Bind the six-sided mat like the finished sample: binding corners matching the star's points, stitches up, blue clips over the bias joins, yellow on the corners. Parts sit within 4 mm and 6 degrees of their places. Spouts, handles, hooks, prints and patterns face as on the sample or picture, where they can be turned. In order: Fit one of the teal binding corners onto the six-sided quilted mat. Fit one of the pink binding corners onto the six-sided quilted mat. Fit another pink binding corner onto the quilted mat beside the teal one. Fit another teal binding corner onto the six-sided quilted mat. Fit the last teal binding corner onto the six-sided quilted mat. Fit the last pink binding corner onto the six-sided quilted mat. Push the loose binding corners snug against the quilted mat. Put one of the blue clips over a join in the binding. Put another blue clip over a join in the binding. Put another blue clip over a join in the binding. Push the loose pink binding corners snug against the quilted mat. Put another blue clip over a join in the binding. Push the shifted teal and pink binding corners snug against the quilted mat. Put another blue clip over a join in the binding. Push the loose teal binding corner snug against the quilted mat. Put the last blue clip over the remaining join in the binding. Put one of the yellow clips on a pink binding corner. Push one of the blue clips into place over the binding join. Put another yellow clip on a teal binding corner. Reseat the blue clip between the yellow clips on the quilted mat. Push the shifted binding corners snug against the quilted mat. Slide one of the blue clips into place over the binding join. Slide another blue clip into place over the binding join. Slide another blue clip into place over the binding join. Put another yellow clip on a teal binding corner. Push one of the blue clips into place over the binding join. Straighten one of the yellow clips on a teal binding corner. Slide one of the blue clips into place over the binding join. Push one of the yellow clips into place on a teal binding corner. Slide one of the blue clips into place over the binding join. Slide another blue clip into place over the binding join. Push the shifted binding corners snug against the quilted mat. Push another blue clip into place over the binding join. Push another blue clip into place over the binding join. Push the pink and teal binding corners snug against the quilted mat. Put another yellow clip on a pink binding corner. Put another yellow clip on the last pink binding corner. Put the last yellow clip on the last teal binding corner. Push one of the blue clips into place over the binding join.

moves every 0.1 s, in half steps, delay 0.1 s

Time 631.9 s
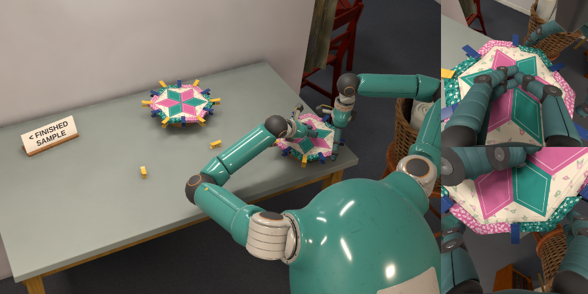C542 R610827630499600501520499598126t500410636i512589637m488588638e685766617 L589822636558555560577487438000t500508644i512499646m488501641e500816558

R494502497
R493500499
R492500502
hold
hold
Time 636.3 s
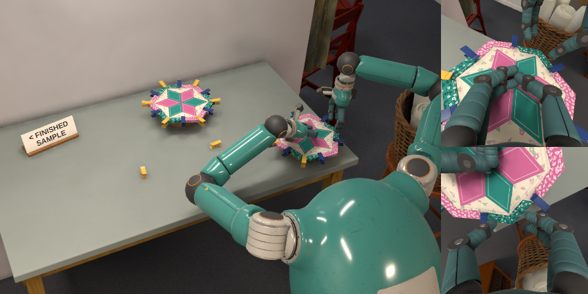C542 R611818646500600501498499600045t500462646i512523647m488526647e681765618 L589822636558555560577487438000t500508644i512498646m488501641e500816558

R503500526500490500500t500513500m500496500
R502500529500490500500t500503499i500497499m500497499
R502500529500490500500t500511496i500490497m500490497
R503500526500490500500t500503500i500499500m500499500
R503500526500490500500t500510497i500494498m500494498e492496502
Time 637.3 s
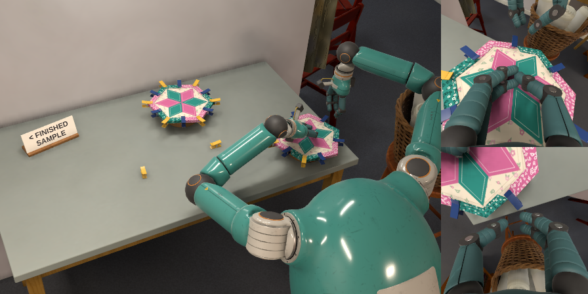C542 R613817660499600501478499598020t500480645i512517646m488517646e676765621 L589822636558555560577487438000t500508644i512498646m488501641e500816558

R501504527500490500500 Lt500499500
R502506524500490500500
R501512518500492500500
R499520510
R497524506500498500500
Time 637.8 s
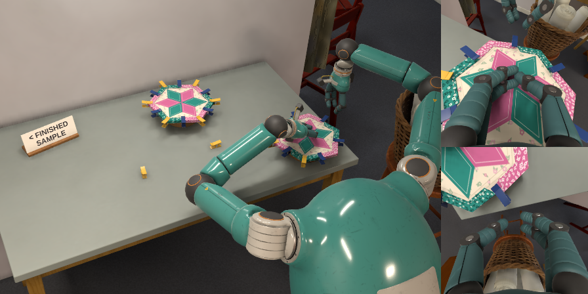C542 R613818666500600501470499595020t500480645i512518646m488518646e674767622 L589822636558555560577487438000t500508644i512498646m488501641e500816558

R497522504500498500500
R498520501
R497518499
R497516499
R497514499
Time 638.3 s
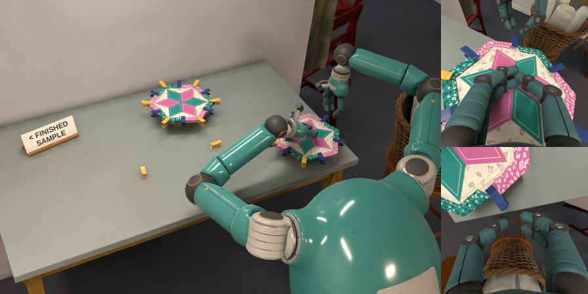C542 R612824666500600501469499595020t500480645i512518646m488518646e674769622 L589822636558555560577487438000t500508644i512498646m488501641e500816558

hold
R498504501
hold
hold
R496502493498502501500
R491504484
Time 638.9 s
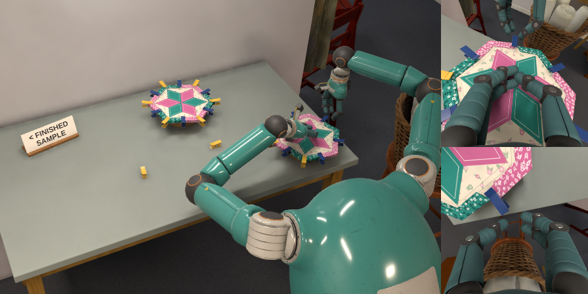C542 R612825665500600501469499595020t500480645i512518646m488518646e674769622 L589822636558555560577487438000t500508644i512498646m488501641e500816558

R488504482498502501500
R484502484
R485500485
R489500488e497494499
R494502494e499492498
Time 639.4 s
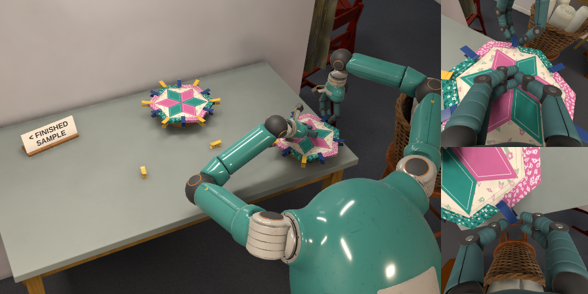C542 R608825660499600500470499596020t500480645i512518646m488518646e674769622 L589822636558555560577487438000t500508644i512498646m488501641e500816558

hold
R499500503
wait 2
Rt500503500i500498500m500497500
Rt500505500i500496500m500496500
Rm500496500
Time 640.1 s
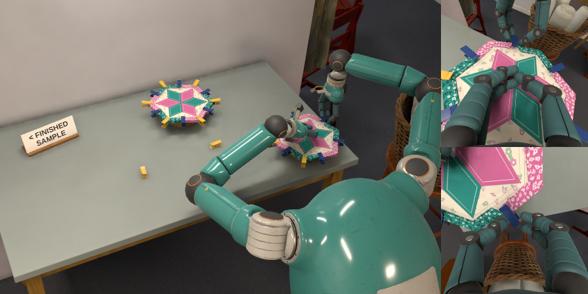C542 R608825660499600500470499596018t500481645i512517646m488517646e674768622 L589822636558555560577487438000t500508644i512498646m488501641e500816558

Rt500505500i500496500m500496500
Rt500505500i500496500m500496500
Rt500505500m500496500
Rt500505500i500496500m500495500
Rt500505500i500496500m500495500
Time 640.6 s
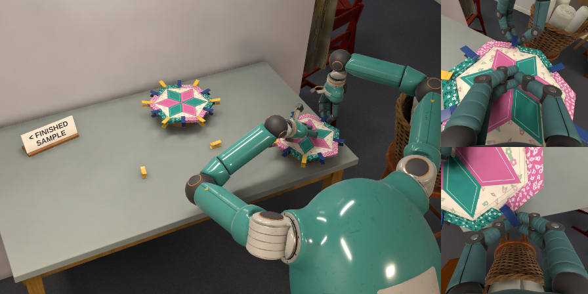C542 R608825660499600500470499596006t500489645i512512646m488511646e674768622 L589822636558555560577487438000t500508644i512498646m488501641e500816558

Rt500501500i500501500m500495500
Rt500499500i500501500m500495500
Rt500503498i500497499m500499499
Rt500506497i500495498m500498498
hold
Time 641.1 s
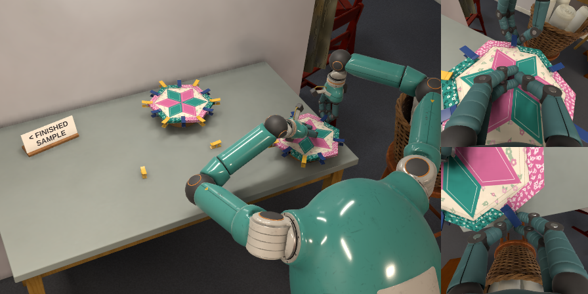C542 R608825660499600500470499596001t500490645i512512647m488505646e674768622 L589822636558555560577487438000t500508644i512498646m488501641e500816558

Ri500495498
hold
Ri500494498
hold
Rt500504499
hold
R499502503t500507497i500492497m500498499
R497502504
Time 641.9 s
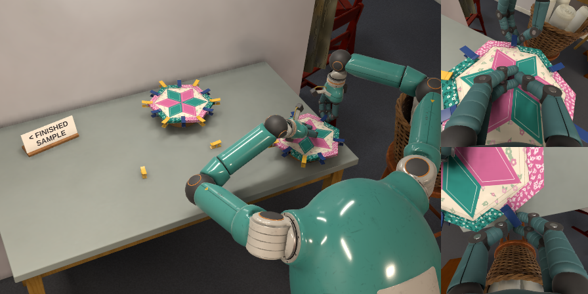C542 R608825660499600500470499596000t500492645i512511647m488504645e674768622 L589822636558555560577487438000t500508644i512498646m488501641e500816558

R498502505t500507497
R502502508
R502500508
Ri500492497
R502502504
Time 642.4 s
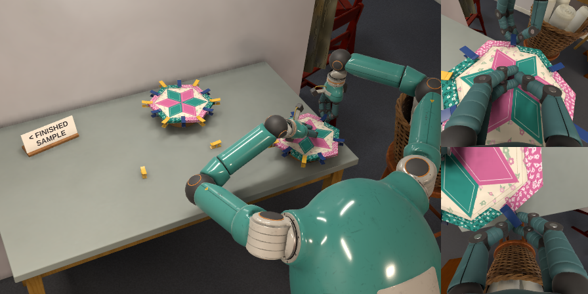C542 R608825661499600500470499596000t500493645i512511646m488504644e673768623 L589822636558555560577487438000t500508644i512498646m488501641e500816558

hold
hold
hold
hold
R502502499
R504502498
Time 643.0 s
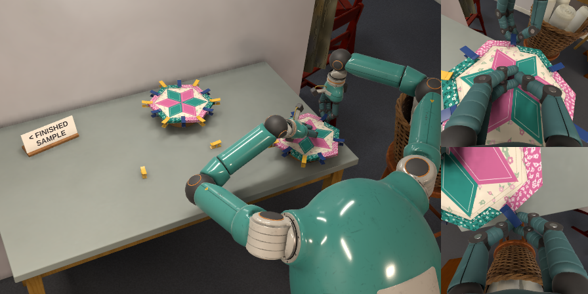C542 R608825661499600500470499596000t500493645i512511646m488504644e674768622 L589822636558555560577487438000t500508644i512498646m488501641e500816558

R505502497
R505502497
R504502498
hold
hold
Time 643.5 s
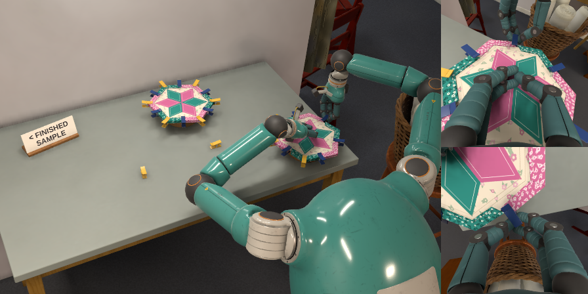C542 R609825660499600501471499596000t500493645i512511647m488504644e675768622 L589822636558555560577487438000t500508644i512498646m488501641e500816558

hold
hold
hold
hold
hold
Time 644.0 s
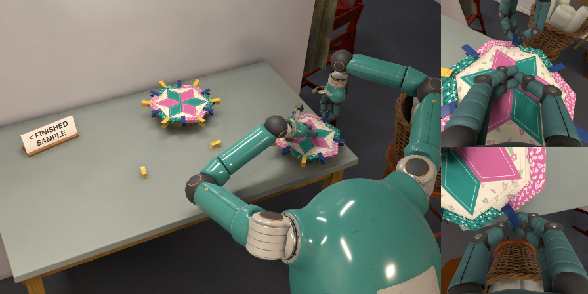C542 R609825660499600500471499596000t500493645i512511647m488504644e675768622 L589822636558555560577487438000t500508644i512498646m488501641e500816558

R499502503500498500500
R498502505t500505498i500490496
R500502509500496500500
R503502510500496500500
hold
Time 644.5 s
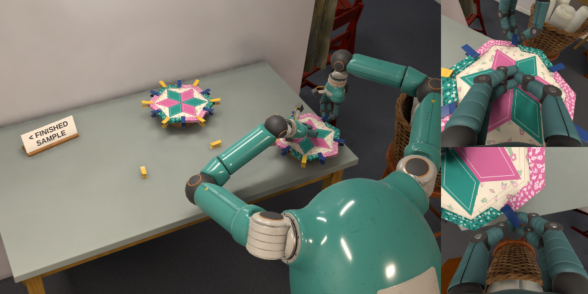C542 R609825661499600501468499595000t500493645i512511646m488504644e675768622 L589822636558555560577487438000t500508644i512498646m488501641e500816558

hold
R502504504
hold
hold
hold
